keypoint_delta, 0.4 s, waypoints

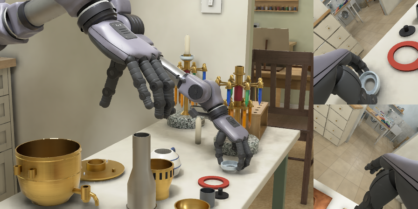R -33 173 772, 0 100 0, 88 0 -47, 96, tips 15 -12 123, 26 105 124, 5 106 125, -16 106 122, -40 102 103. L 221 479 1358, 0 100 1, -75 -1 66, 52, tips 15 -13 124, 24 -80 126, 5 -81 125, -11 -40 62, -27 -38 56. Base. Camera 506, 0 22 98, 100 -1 0

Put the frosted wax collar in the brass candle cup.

R500500500t500500500 L500414499511500491489500510t501489499i499507499m500506499r500499496l500499497
